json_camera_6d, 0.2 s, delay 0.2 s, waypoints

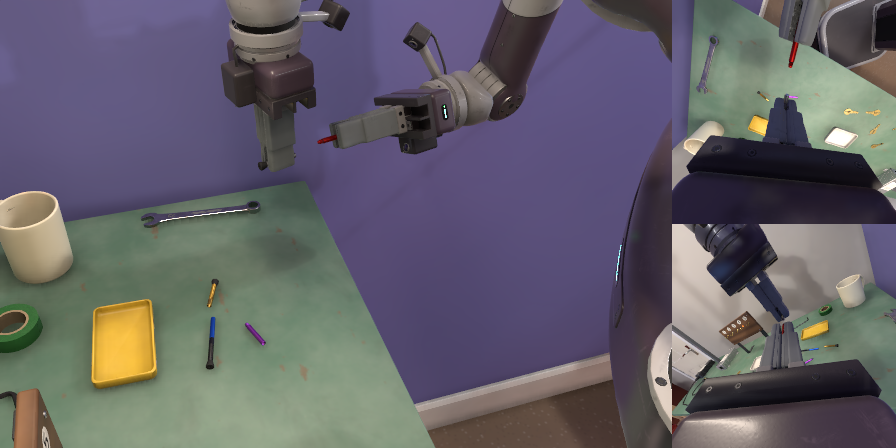R 10 -103 780, -86 31 -40, -47 -17 87, 5. L -63 -75 739, 2 77 63, 54 52 -66, 5. Camera 614, 1 -78 -62
{"right": {"position": [0.010, -0.103, 0.780], "rotation": [-0.202, -0.936, -0.288, -0.465, -0.167, 0.869], "gripper": 0.005}, "left": {"position": [-0.063, -0.075, 0.739], "rotation": [0.841, -0.354, 0.409, 0.541, 0.523, -0.659], "gripper": 0.005}}

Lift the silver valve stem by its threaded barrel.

{"right": {"position": [0.000, -0.100, 0.776], "rotation": [-0.202, -0.939, -0.278, -0.458, -0.160, 0.874], "gripper": 0.000}, "left": {"position": [-0.056, -0.085, 0.745], "rotation": [0.864, -0.340, 0.372, 0.503, 0.538, -0.676], "gripper": 0.000}}
